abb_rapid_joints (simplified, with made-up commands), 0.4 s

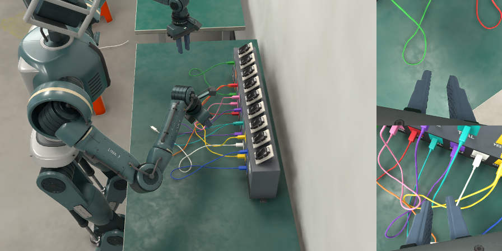R joints 49 19 -60 105 39 -86 30, 480 1 137, 38 27 -89, 59 -81 0, 21. L joints 80 78 -85 109 88 -82 -23, 411 374 178, 5 -7 -100, -82 -58 0, 24. Torso joints 445. Base. Camera 408 -1256 1427, 0 69 -72, 100 -3 -2
T_ROB_R: MoveAbsJ [48.5,19.3,-59.8,104.8,39.3,-86.2,30.3], v10, fine, tool0;
T_ROB_R: g_MoveTo 20.6;
T_ROB_L: MoveAbsJ [80.0,77.7,-85.0,109.2,88.1,-81.6,-23.3], v10, fine, tool0;
T_ROB_L: g_MoveTo 23.8;
Set_torso [444.8];
Set_base [0.0,0.0,0.0];

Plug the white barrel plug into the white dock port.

T_ROB_R: MoveAbsJ [47.5,21.8,-62.1,107.7,46.2,-81.3,15.6], v100, fine, tool0;
Set_base [0.3,0.0,0.0];
